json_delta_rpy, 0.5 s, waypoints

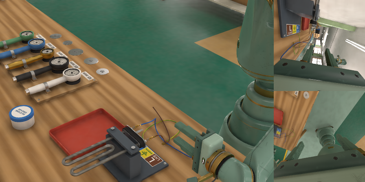R 406 66 393, 0 0 -100, 0 -100 0, 110. L 316 601 132, 76 -65 0, 0 0 100, 40. Camera 281 1353 753, 16 -82 -55, -98 -20 1

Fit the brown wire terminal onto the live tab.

{"right": {"position": {"x": 0.1, "y": 0.2, "z": 0.1}, "rotation": {"roll": 0.0, "pitch": -0.1, "yaw": 0.0}}, "left": {"position": {"x": -5.1, "y": 0.8, "z": 7.7}, "rotation": {"roll": -0.2, "pitch": -0.2, "yaw": -0.2}}}
